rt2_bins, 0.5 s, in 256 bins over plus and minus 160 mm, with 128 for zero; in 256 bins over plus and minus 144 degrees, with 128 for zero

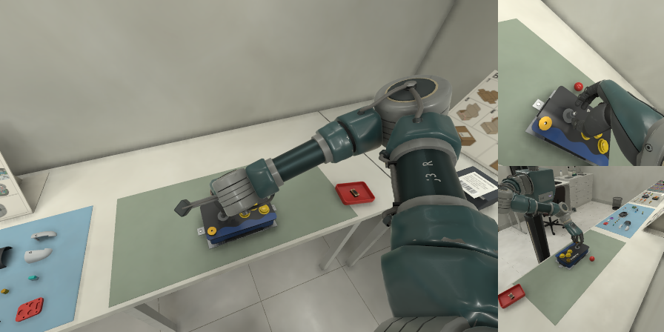R 472 -76 95, 0 -1 -100, 100 2 0, 24, tips 15 28 124, 24 67 125, 6 67 125, -10 42 60, -21 40 54. Base. Head -20 46. Camera 129 -31 612, 65 -24 -72, -34 -94 0

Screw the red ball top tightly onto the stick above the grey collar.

0 165 127 133 128 128 136 142 128 121 128 128 134 128 128 134 128 128 127 131 128 128 132 128 128 128 128 128
